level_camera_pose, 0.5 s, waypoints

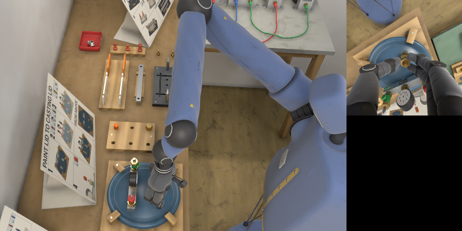R 47 1282 698, 0 100 -1, -54 -1 -84, 14, tips 0 -20 176, 15 16 178, -15 19 178. Base. Camera 1389, 5 77 64, 100 -7 0
R512820425500600499446499416014t500500500i500500500m500500500 B500500500

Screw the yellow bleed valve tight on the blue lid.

R512820424500600500411500455000t500527486i500478490m500478491
